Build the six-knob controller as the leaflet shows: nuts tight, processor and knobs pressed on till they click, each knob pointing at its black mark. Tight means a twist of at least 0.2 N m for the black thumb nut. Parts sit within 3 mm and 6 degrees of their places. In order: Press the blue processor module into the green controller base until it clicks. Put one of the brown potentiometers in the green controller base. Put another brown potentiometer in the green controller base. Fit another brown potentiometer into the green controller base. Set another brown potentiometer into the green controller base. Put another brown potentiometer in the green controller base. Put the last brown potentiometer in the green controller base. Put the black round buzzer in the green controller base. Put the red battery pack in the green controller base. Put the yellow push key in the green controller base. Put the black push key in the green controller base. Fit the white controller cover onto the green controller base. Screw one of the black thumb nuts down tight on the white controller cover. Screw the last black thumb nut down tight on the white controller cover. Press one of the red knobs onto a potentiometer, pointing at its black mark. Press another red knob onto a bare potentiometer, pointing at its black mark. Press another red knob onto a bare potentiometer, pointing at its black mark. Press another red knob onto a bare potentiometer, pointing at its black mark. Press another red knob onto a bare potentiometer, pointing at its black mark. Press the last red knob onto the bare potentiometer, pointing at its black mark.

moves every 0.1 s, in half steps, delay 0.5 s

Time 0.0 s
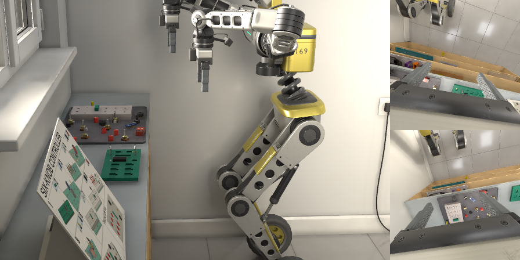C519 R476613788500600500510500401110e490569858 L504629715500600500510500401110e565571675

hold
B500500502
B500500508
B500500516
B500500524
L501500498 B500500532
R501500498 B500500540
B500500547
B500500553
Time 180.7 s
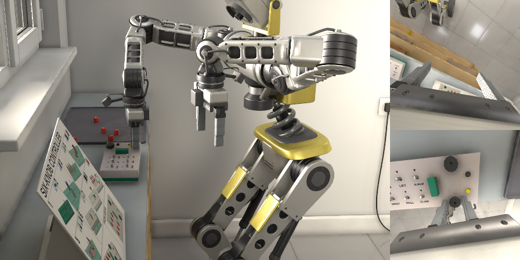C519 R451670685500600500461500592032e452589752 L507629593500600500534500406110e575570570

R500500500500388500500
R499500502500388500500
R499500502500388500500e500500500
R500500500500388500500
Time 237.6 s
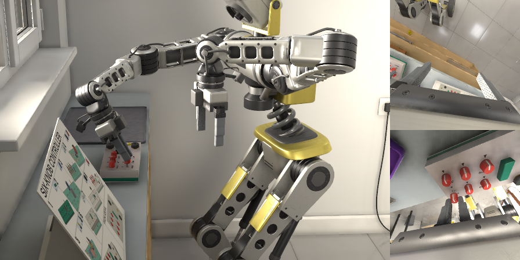C519 R450665647548588496507500600016e457607712 L507629593500600500534500406110e575570570

R501510498
R500512500
R500512500
R500512500
hold
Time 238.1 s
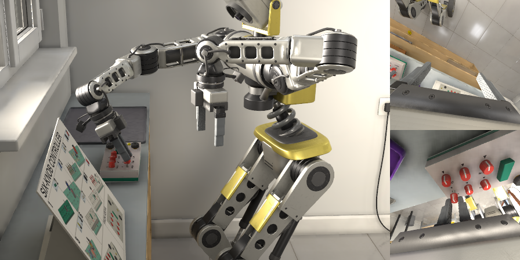C519 R450665647548588497507500600016e457607712 L507629593500600500534500406110e575570570

hold
R500506500
R500512500
R502516501
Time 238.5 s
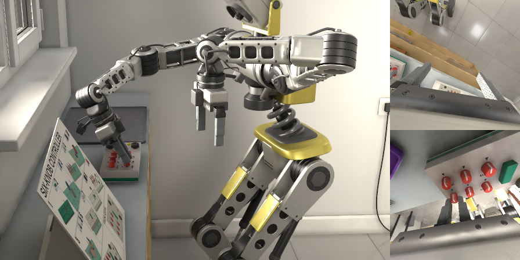C519 R450668647548588497506500600016e457608712 L507629593500600500534500406110e575570570

R502520501
R502520501
hold
R502520501502500501500
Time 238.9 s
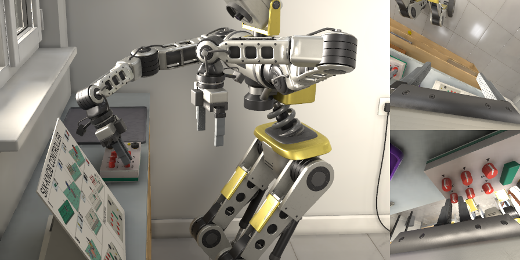C519 R450668647548588496506501600016e457608711 L507629594500600500534500406110e575570570

hold
R502518501
R502510501
R502504501502500501510
R500502500500500500507
R501498498
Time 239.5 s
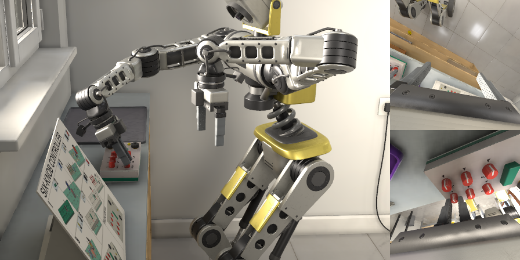C519 R450668647548588496507501600016e458608711 L507629594500600500534500406110e575570570

R500498500500500500500
R500500500
hold
hold
hold
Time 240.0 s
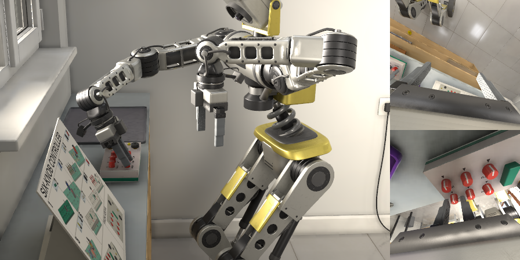C519 R450669647548588497507500600023e457608712 L507629593500600500534500406110e575570570

hold
R500466500
R502430501500500503500
R507416513500500513500
R516418528501500524540
R523418542503500535540
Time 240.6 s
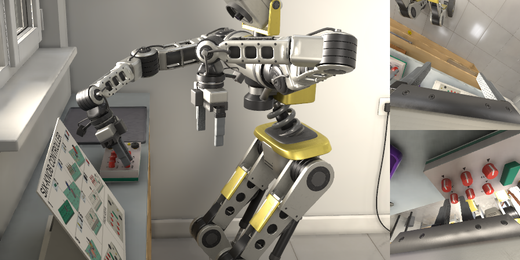C519 R450669647548588497506500600023e457608712 L507629593500600500534500406110e575570570

R530418549503500544540e492404571
R533418555503500548517e503402564
R530418555504500547500
R520446536503500531500
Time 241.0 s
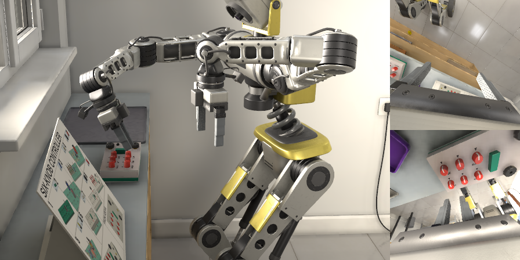C519 R452652650539592497507500600034e454597720 L507629593500600500534500406110e575570570

hold
hold
R500502500
hold
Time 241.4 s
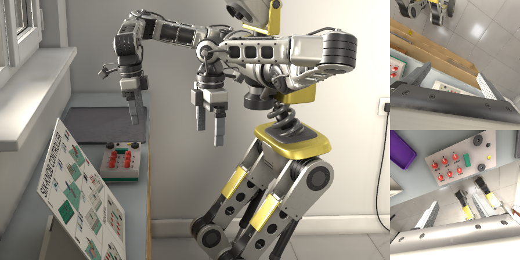C519 R458634661505600499507501600080e454577734 L507629593500600500534500406110e575570570

hold
hold
hold
hold
